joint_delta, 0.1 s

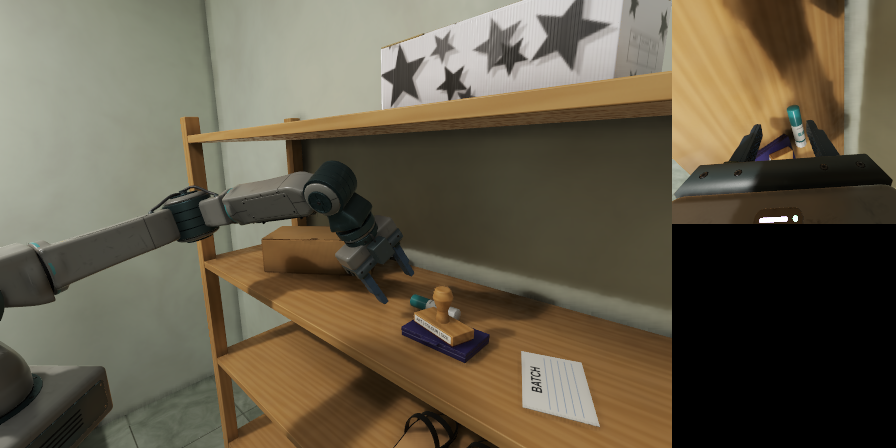R joints 29 83 -101 91 -69 -84 -154, 280 -633 64, 26 -47 -84, 47 -70 54, 63. Torso joints 418. Camera -342 -581 321, 97 8 -22, 7 -100 -4

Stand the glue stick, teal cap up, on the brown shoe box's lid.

R492515480461483520484500
